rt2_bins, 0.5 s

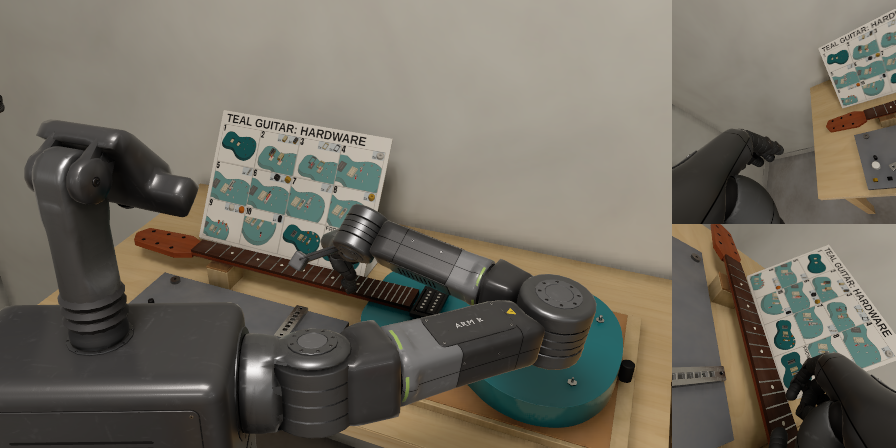R 480 -254 106, 22 -11 -97, 91 37 16, 18, tips 17 24 106, 17 70 107, 7 43 74, -10 40 66, -22 39 59. L 389 269 460, 1 -1 -100, -100 0 -1, 96, tips 15 12 123, 21 -106 124, 4 -106 125, -13 -107 122, -28 -104 102. Base. Camera -529 -263 817, 86 2 -51, 1 -100 -2

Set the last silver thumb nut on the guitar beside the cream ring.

0 154 190 128 113 122 199 208 128 128 128 128 128 128 128 128 128 128 128 128 128 128 128 128 128 128 128 128 128 0 128 128 128 128 128 128 128 128 128 128 128 128 128 128 128 128 128 128
